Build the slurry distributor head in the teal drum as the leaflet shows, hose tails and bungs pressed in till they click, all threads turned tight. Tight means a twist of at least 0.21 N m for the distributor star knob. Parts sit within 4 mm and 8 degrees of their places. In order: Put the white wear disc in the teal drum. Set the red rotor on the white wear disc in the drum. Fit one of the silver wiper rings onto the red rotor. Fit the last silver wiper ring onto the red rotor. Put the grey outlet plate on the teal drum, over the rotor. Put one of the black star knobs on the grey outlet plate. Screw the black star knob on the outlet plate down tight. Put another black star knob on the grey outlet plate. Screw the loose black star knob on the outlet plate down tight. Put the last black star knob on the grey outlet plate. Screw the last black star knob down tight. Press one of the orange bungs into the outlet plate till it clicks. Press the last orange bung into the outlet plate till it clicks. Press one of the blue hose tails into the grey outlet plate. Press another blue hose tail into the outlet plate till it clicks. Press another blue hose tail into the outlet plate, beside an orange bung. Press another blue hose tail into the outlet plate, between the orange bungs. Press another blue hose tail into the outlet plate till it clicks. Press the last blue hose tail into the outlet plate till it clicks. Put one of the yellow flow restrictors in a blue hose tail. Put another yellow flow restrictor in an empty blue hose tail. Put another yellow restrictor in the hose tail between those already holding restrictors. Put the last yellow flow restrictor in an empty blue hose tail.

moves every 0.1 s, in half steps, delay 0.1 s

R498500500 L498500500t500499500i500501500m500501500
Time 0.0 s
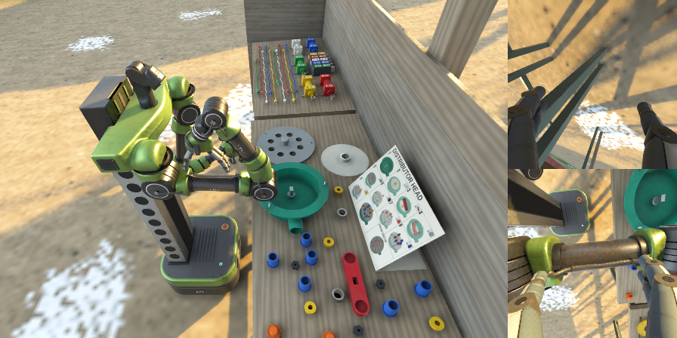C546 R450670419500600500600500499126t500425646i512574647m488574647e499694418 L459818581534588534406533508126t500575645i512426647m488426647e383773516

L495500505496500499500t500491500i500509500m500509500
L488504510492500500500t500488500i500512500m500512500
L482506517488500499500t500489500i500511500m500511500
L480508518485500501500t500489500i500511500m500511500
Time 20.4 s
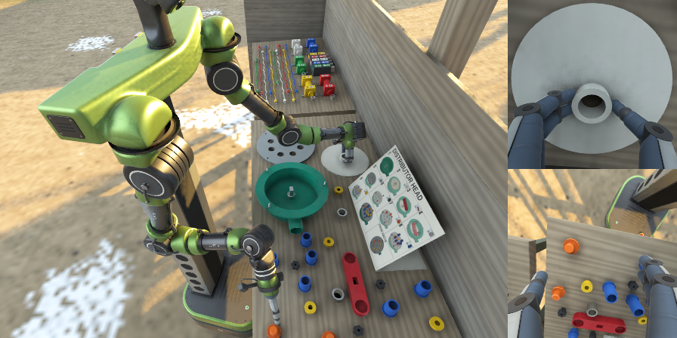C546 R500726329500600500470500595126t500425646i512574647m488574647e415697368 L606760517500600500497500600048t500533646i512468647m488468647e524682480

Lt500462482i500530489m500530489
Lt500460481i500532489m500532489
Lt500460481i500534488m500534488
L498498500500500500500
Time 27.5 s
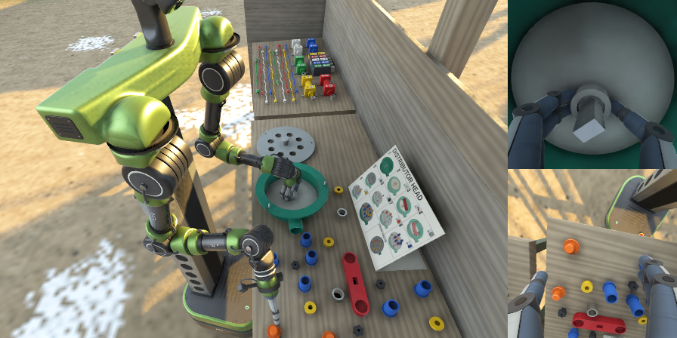C546 R500726329500600500470500595126t500425646i512574647m488574647e416697368 L530757456499600498568502573048t500532644i512467646m488467646e441695482

L498496500t500504500i500497500m500497500
L498476500t500513501i500488500m500488500
L500450500500502500500t500521501i500481500m500481500
L501416494502510500500t500519501i500482500m500482500
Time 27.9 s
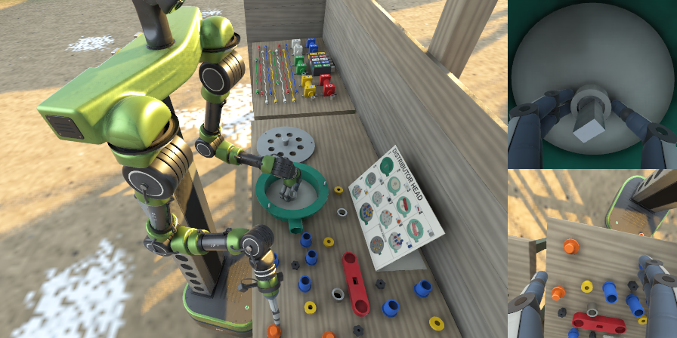C546 R500726329500600500470500595126t500425646i512574647m488574647e416697368 L529757456499600498568502573057t500537645i512463646m488463647e441695482

L507388485502518500500i500488500
L522382454502524498500
L538396420500528498500
L553430389500530500500
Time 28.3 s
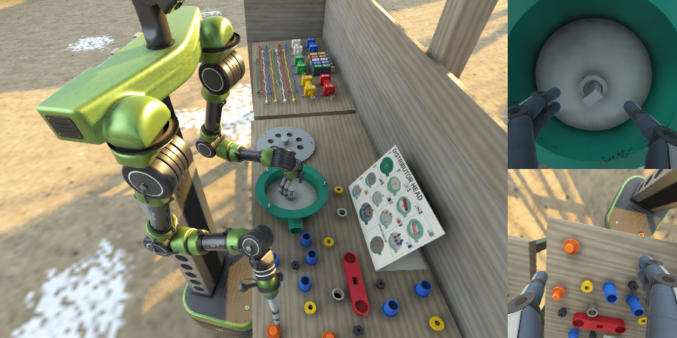C546 R500726329500600500470500595126t500425646i512574647m488574647e416697368 L531741453499600499574501568092t500555646i512446647m488446647e443696482

L564460366500530500500
L568482355502530500500
L569494349502532500500
L569500349500532500500
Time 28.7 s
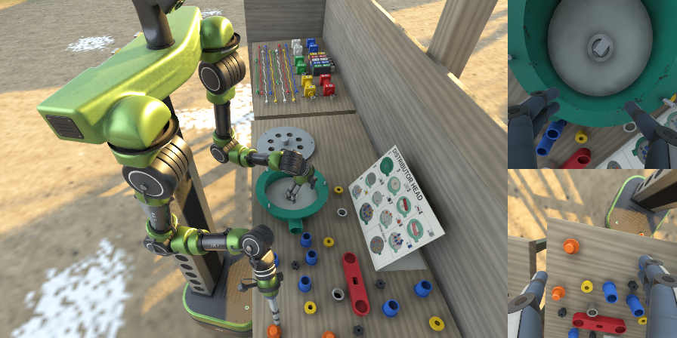C546 R500726329500600500470500595126t500425646i512574647m488574647e416697368 L541732434500600500584500554093t500556646i512445647m488445647e460700475

L569502349498532500500
L571508352498530500500
L571514352498530500500
L571522354498530500500
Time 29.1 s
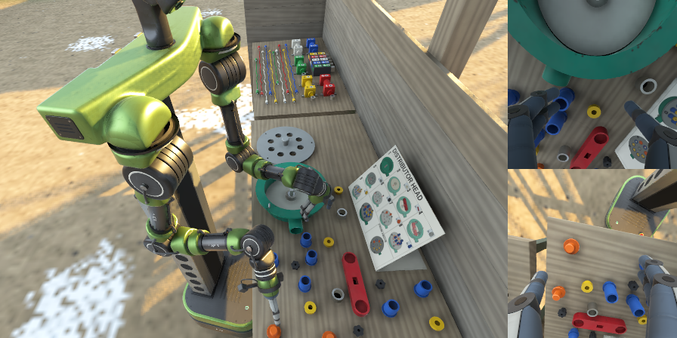C546 R500726329500600500470500595126t500425646i512574647m488574647e416697368 L552733410499600501592500539093t500556646i512445647m488445647e477700461

L569526353498530500500
L568530355498530498500
L568532355498532498500
L568536357498532498500
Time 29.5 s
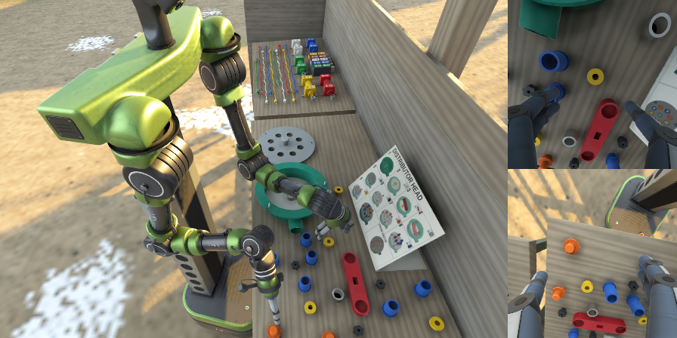C546 R500726329500600500470500595126t500425646i512574647m488574647e416697368 L565738383499600501598500520093t500556646i512445647m488445647e493694440

L567538361496530499500
L559544378496526499500
L548550400496524499500
L530552435
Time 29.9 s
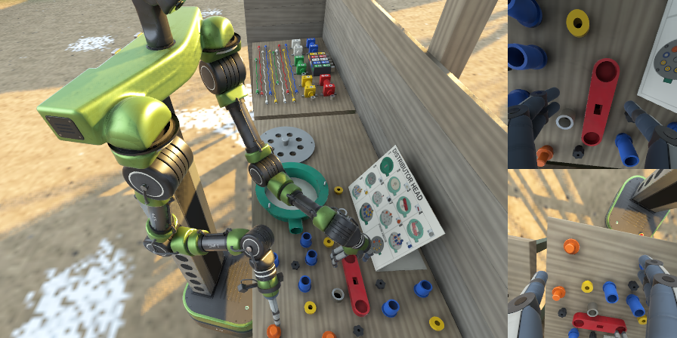C546 R500726329500600500470500595126t500425646i512574647m488574647e416697368 L575743363499600501600501506093t500556646i512445647m488445647e503685428

L515550468498510500500
L504536491
hold
hold
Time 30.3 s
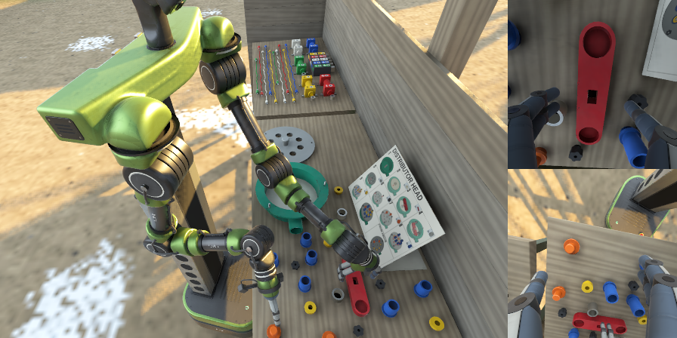C546 R500726329500600500470500595126t500425646i512574647m488574647e415697368 L579752354499600501600501498093t500556646i512445647m488445647e508678420

hold
L500500502
hold
hold
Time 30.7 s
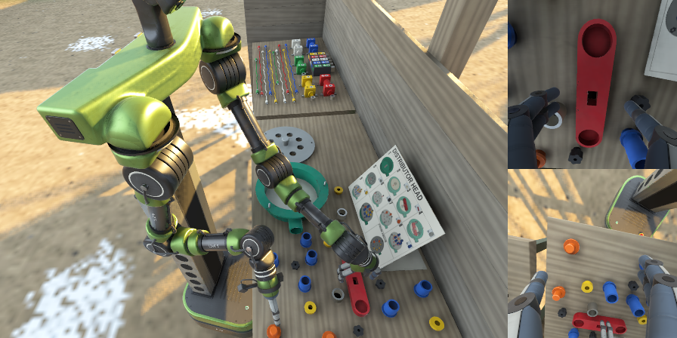C546 R500726329500600500470500595126t500425646i512574647m488574647e415697368 L579753354499600500600501498093t500556646i512445647m488445647e508678420

L500512502t500492500i500508500m500508500
L498526500498498498500t500489500i500511500m500512500
L498540500t500489500i500511500m500512500
L498544500t500489500i500512500m500512500
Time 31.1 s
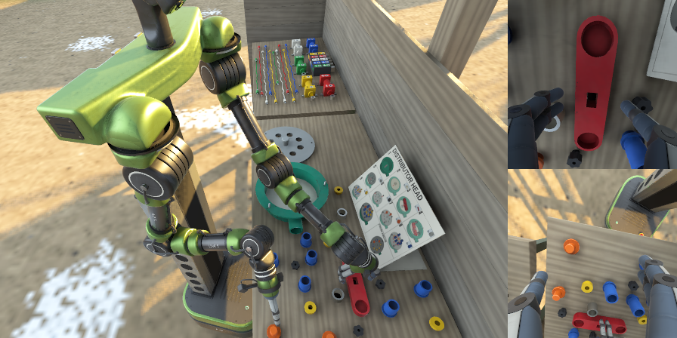C546 R500726329500600500470500595126t500425646i512574647m488574647e416697368 L579756354500600500600500499075t500547646i512454647m488455647e509677419

L498538500t500489500i500512500m500512500
L498526502t500488500i500512500m500512500
L498514502t500488500i500512500m500512500
Lt500495499i500504499m500503499
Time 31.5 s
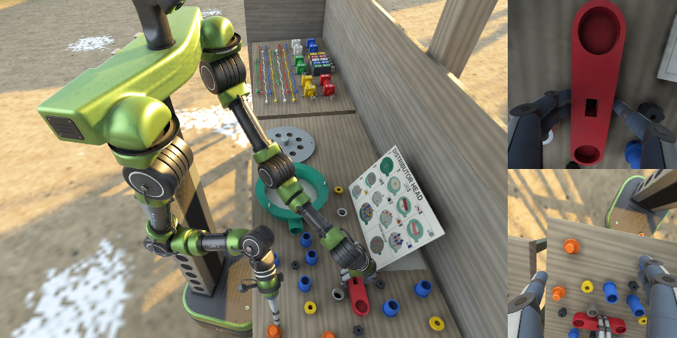C546 R500726329500600500470500595126t500425646i512574647m488574647e416697368 L579761353500600500600500499051t500534646i512466647m488466647e511674417

Lt500484495i500513497m500513497
Lt500469488i500524493m500524493
L500500502t500460482i500531490m500531490
Lt500462483i500531490m500531490
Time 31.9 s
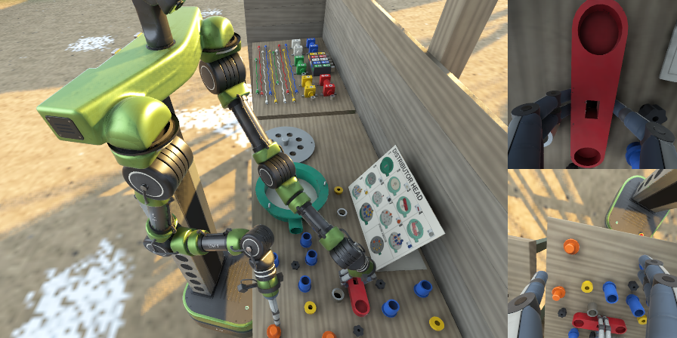C546 R500726329500600500470500595126t500425646i512574647m488574647e416697368 L579762353500600500600500499048t500532645i512467646m488467646e511674416

Lt500460482i500534489m500534489
Lt500461482
L498486502
L498466502
L493438513
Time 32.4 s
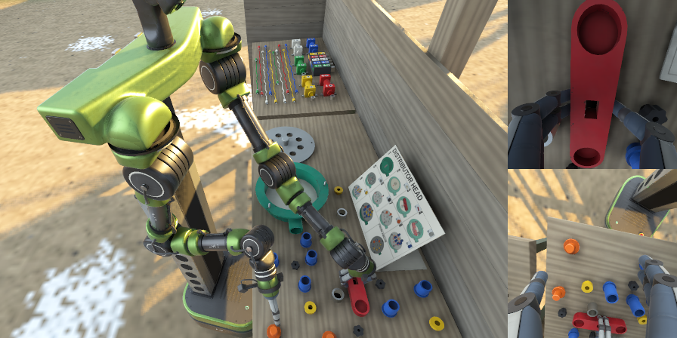C546 R500726329500600500470500595126t500425646i512574647m488574647e415697368 L579761354500600500600500499047t500531644i512467646m488467646e511674416

L485410533
L468398565
L453404596
L442418618500498502500
